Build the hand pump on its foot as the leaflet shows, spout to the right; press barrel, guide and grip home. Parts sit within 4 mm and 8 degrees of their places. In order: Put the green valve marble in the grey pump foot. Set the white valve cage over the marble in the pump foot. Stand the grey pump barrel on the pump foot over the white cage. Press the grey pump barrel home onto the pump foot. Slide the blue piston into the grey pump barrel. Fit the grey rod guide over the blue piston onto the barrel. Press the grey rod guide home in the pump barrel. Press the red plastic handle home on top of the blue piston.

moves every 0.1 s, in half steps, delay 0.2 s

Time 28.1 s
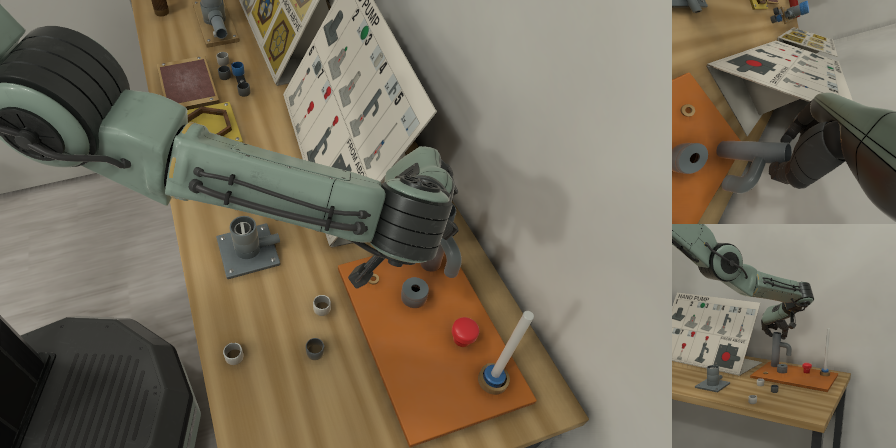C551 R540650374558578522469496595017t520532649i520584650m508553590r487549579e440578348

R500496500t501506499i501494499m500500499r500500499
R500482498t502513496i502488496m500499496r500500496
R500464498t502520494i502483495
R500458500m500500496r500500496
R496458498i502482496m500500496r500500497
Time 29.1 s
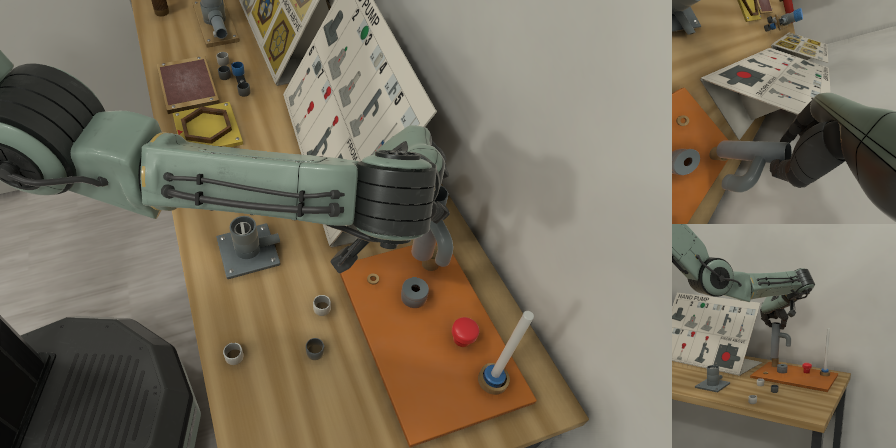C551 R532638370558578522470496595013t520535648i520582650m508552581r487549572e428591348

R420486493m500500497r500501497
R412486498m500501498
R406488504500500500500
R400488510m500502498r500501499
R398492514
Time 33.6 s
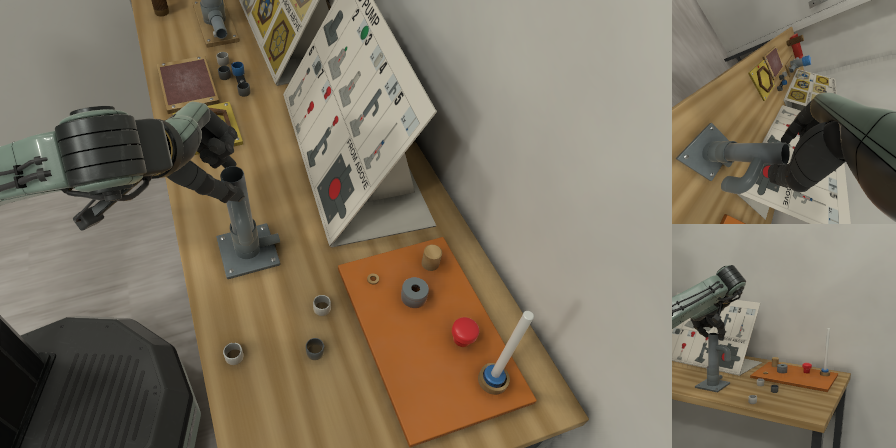C551 R465638383549586516472499596023t520527648i520586650m508552586r487548577e371618360

R504482502493500518500t499503500i500495500m500500501
R500494502t500503500i500496500
Rt500503500i500496500
Rt500505500i500495500
Rt500507500i501493500
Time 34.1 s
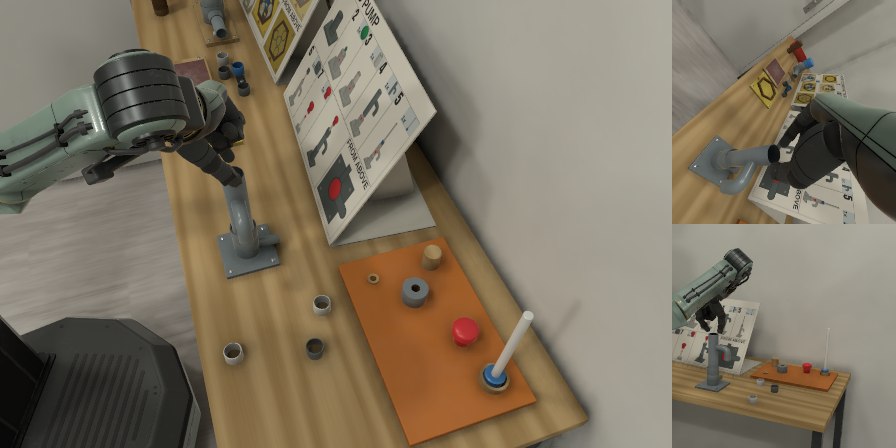C551 R465635384536593511472500596014t520533648i521579650m508552589r487548580e381616359

Rt500510500i501495500
Rt500503500i501495500
Rt500503500i500495500
Rt500499500i500499500
Rt500505499i500496499m500500499r500500499
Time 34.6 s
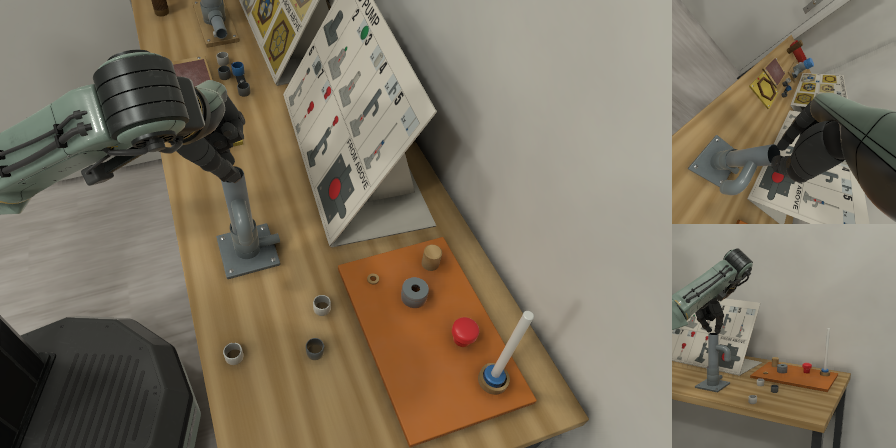C551 R465635383536593511472500596001t520541648i521570650m508552589r487548580e381616359

Rt500501500i500498500m500500501r501500500
Ri500499500m500500501r500500501
Rt500503499i501496499m500500499r500500499
Rt500500501i500500501m500500499r499500500
Rt500502500i500498500
Rt500498501i500502501m500500501
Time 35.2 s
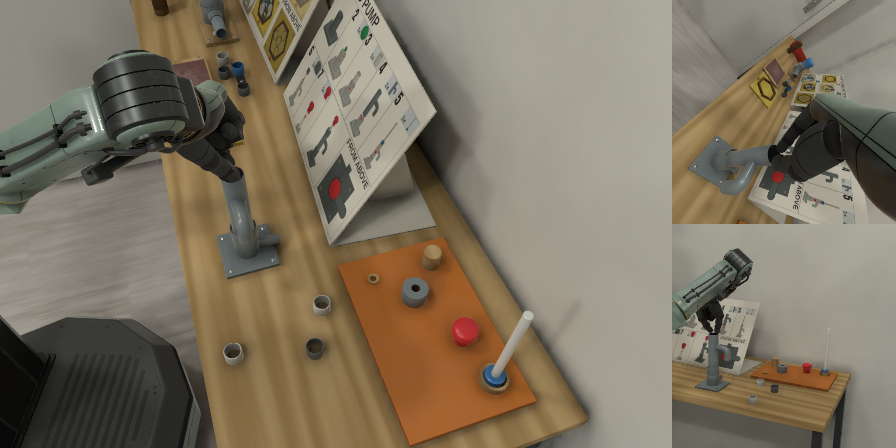C551 R465635383536593511472500596000t520544648i522567649m508553589r487548579e381616359

Rt500501500i500501500
R500502500t499500500
R500512500
R500522500
R498528500
R498534500t502499501
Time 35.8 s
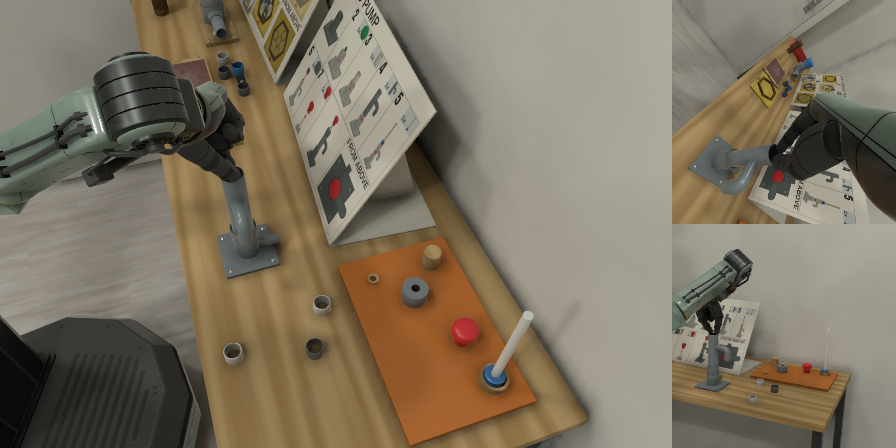C551 R465636383536593511472500596000t518545648i522566650m508552590r486548580e381616359

R500544502i500503501
R500550504t503498501
R500550504t504497501
R500544506t505496502i500504501
R500524506t505495502
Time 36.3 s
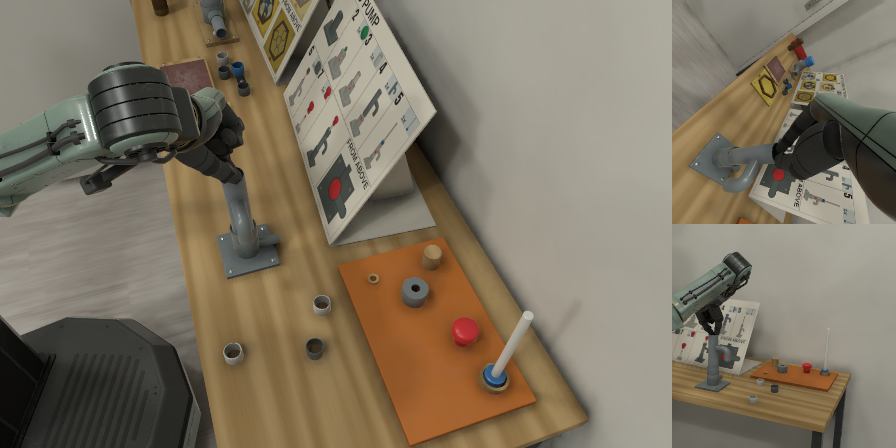C551 R465637383539592511473500596000t517547648i522567650m508552590r486548580e379617360

R500506506t506492502i499507500
R500492506t507487502i499511500
R500484504t507482502i498517500
R498488500t504483501i498518501
Rt498496499i499509500
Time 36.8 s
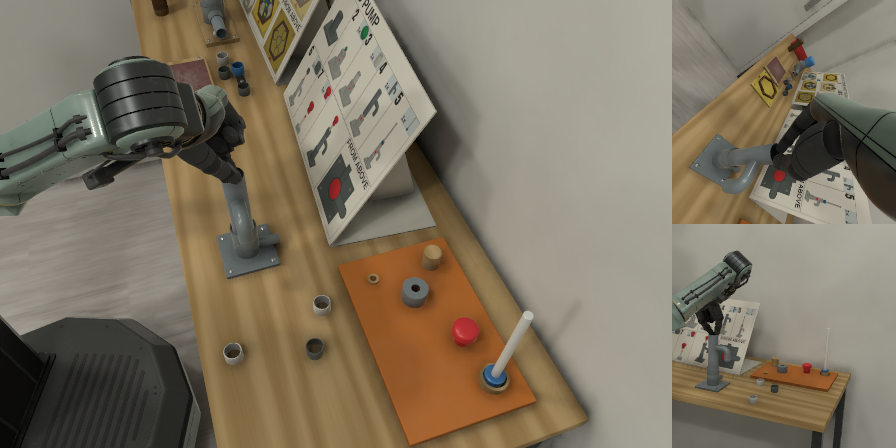C551 R465635383536593510472500596004t522539649i522571649m508553590r486548580e381617359

Rt496503499i500499500
Ri500495500
Rt498503500
Ri500497500
R502494498
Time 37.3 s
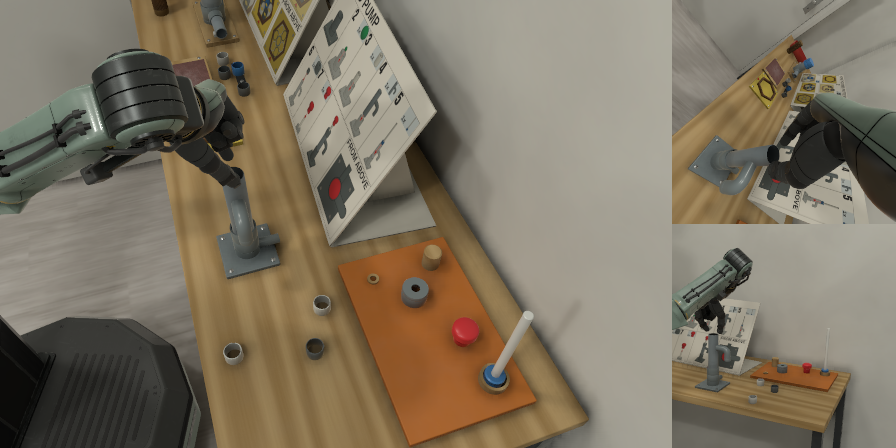C551 R465634383536593511472500596015t520532649i520581650m508552590r486548580e381616359

R510480494500502498500
R523474485500506498500
R547482470502510496500
R568494455504514494500
R582504445504518492500
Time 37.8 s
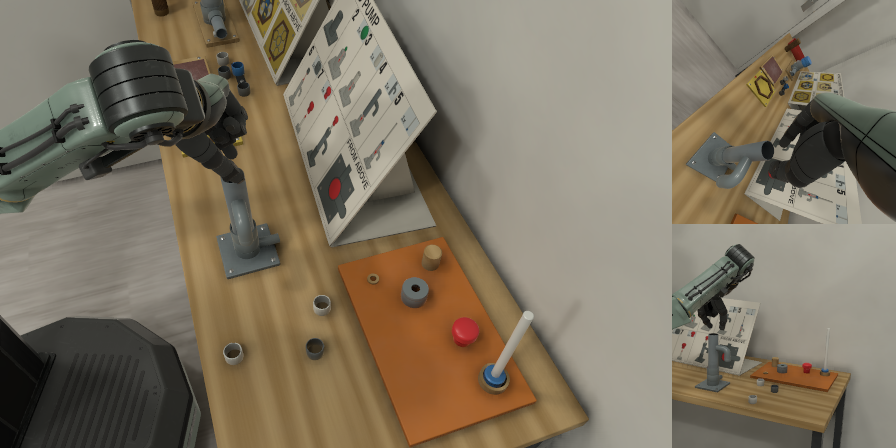C551 R469630381537592510475500597014t520533649i521579650m508552590r486548580e386615358

R588508442504520490500
R588510442504520490500
R586512443502520490500
R588514442502522490500
R588516442500522488500
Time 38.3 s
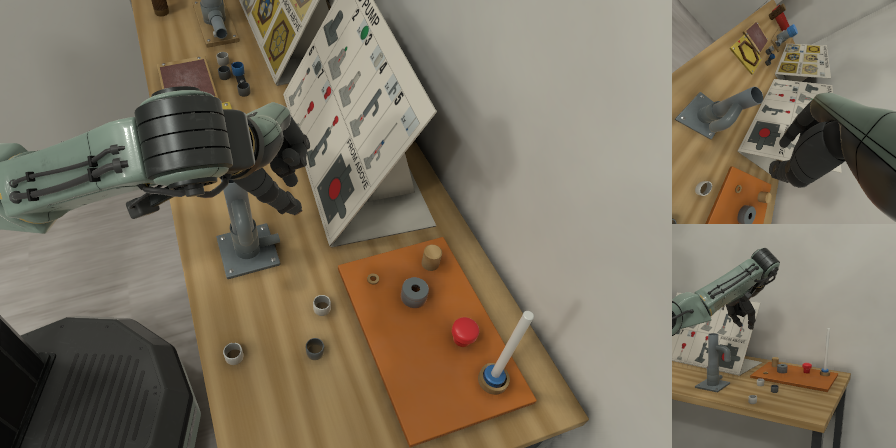C551 R492632365545589506491497600014t520533649i521579650m508552590r486548580e398611352

R588518440500520488500
R588518442500520488500
R588518442500522490500
R588518444500522490500
R588518446500520488500
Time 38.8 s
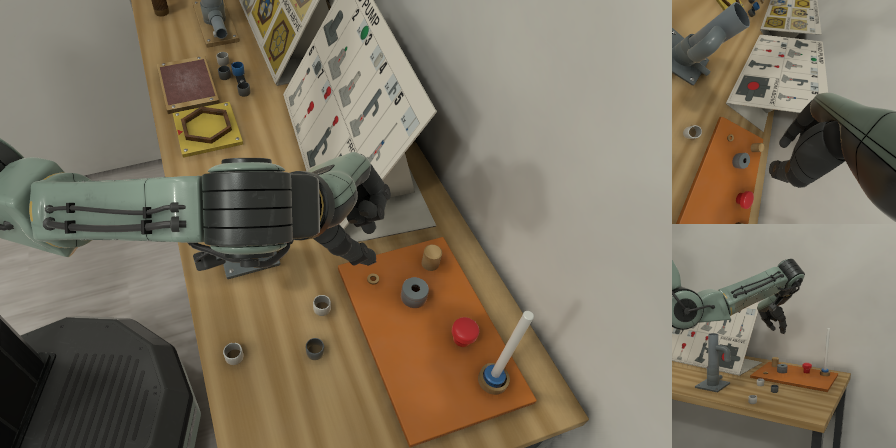C551 R517636349553585498511496599014t520533649i521579650m508552590r486548580e410604345

R586518447500520488500
R584516449500520488500
R574514455498518490500
R557510466498514492500
R537506478498508494500
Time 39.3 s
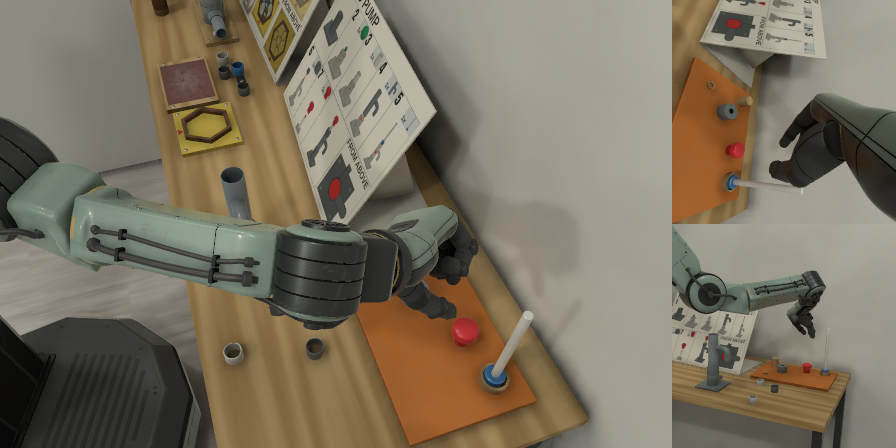C551 R541641333559580488528494596014t520533649i521579650m508552590r486548580e423593339

R518502491498504496500
hold
hold
hold
R522506495
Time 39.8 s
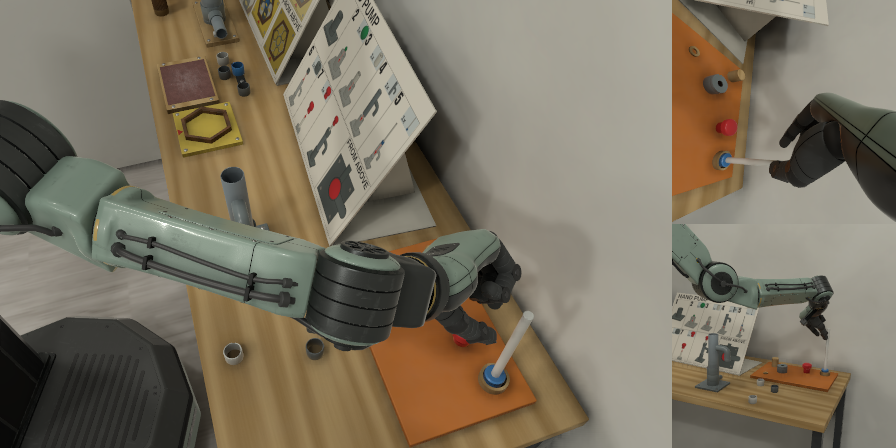C551 R548642329561578483533494594014t520533649i521579650m508552590r486548580e426590338

R542512492t500502500i500499500
R544512490t499505500i500496501
R534512493i500496500
R520504495t500505500i501495500
Rt500505500i501493500
